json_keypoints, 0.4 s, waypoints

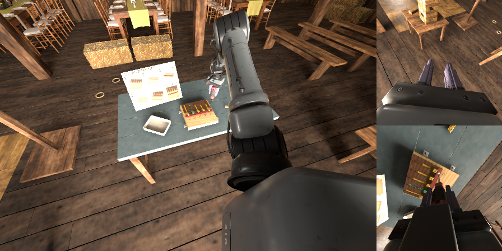R 132 -821 222, 0 0 -100, -90 44 0, 33. L 335 726 171, 76 -21 -62, -27 -96 0, 30. Head -80 53. Camera 173 -73 820, 11 -59 -80, -98 -18 0
{"right": {"points": [132.3, -820.1, 342.3, 156.0, -832.1, 222.3, 108.6, -809.0, 222.3]}, "left": {"points": [244.3, 751.4, 245.0, 328.5, 701.5, 171.1, 342.1, 750.1, 171.1]}, "head": [-1.394, 0.927]}

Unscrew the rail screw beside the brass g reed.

{"right": {"points": [131.9, -818.3, 342.3, 133.8, -828.6, 222.3, 129.9, -808.5, 222.3]}, "left": {"points": [244.8, 750.3, 244.2, 329.1, 700.5, 170.3, 342.8, 749.0, 170.5]}}
